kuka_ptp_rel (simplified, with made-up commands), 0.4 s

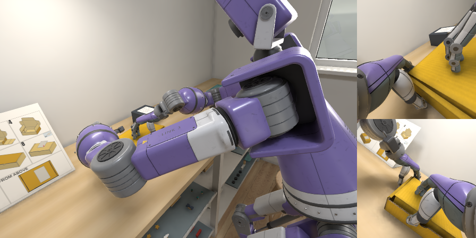R joints 80 20 -67 110 17 -82 68, 528 52 83, 14 17 -98, 98 12 16, 65, tips 15 6 124, 21 84 126, 3 89 125, -13 83 122. L joints 93 38 -77 70 94 -36 -8, 643 109 34, -2 -31 -95, -84 52 -15, 78, tips 15 0 125, 21 -93 126, 4 -93 126, -13 -94 122. Torso joints 401. Base. Camera 55 566 516, 44 -77 -45, -88 -48 -4

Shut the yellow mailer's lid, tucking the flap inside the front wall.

R: PTP_REL {A1 -0.32, A2 -0.22, A3 0.05, A4 -0.57, A5 0.65, A6 -0.01, A7 -0.21}
R: GRIP(63.5)
R: SET_middle({middle_x -0.1, middle_y -1.3, middle_z 0.5})
L: GRIP(78.0)
